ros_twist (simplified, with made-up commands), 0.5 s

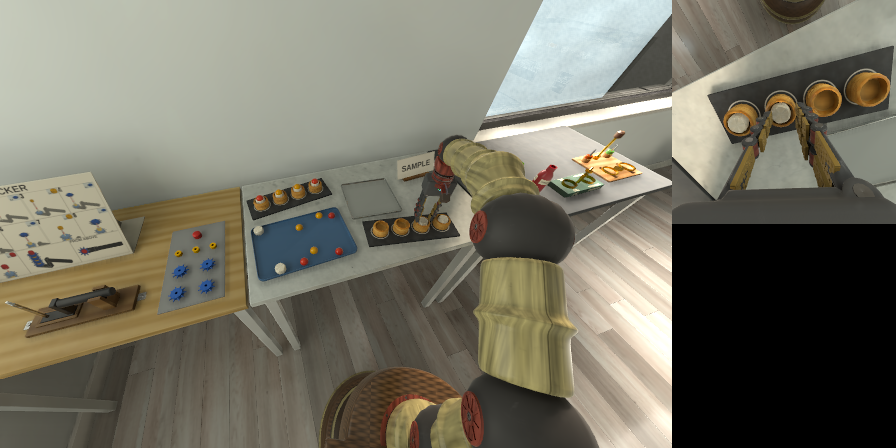R 678 -56 83, 1 1 -100, -7 100 1, 38. Base. Camera 56 200 729, 64 8 -77, 13 -99 0

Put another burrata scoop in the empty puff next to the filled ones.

twist: {linear: {x: -0.098, y: 0.189, z: 0.029}, angular: {x: -0.01, y: 0.01, z: 0.09}}
gripper: {position: 0.043}
cmd_vel: {linear: {x: 0.000, y: 0.000}, angular: {z: 0.000}}
